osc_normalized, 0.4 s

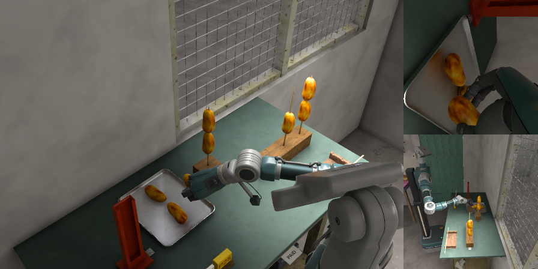R 559 -308 930, 67 -28 -69, 29 95 -10, 29, tips 15 23 124, 24 68 126, 6 67 125, -10 43 56, -22 42 51. Base. Camera 20 372 1930, 45 -59 -67, -80 -60 0

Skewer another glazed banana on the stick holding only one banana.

[-0.049, -0.234, 0.188, -0.206, -0.316, -0.270, 0.70, 0.000, 0.000, 0.000, 0.000, 0.000, 0.000, 0.000, 0.000, 0.000, 0.000, 0.000, 0.000, 0.000, 0.000, 0.000, 0.000, 0.000, 0.000]
